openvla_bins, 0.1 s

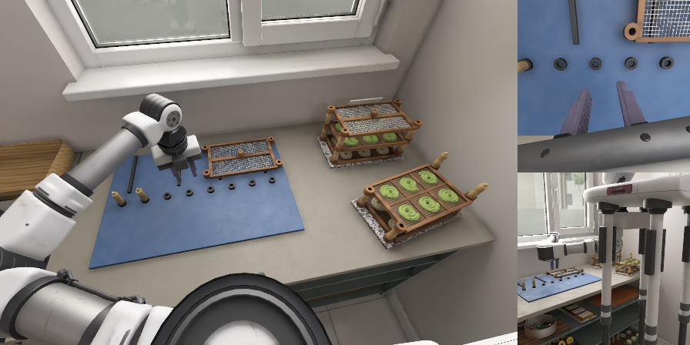R -209 6 667, -2 59 81, 92 -31 25, 34. Base. Head -10 50. Camera 1402, 0 -64 -77

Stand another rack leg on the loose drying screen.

109 130 128 127 123 123 79 128 128 128 128 128
